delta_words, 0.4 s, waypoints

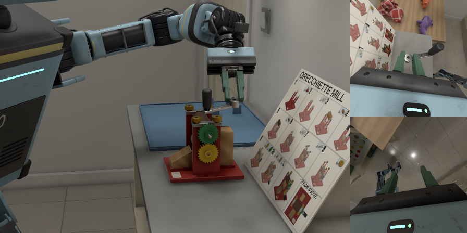R -332 289 727, -1 100 -1, -44 -1 -90, 61. L 133 300 1180, 3 71 -70, -100 0 -4, 20. Base. Camera 543, 0 28 96, 100 1 0

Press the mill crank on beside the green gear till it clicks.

R up 1 L left 10 down 25 near 5 tipaway 18 ccw 10 tipright 7 close 20 B500500500
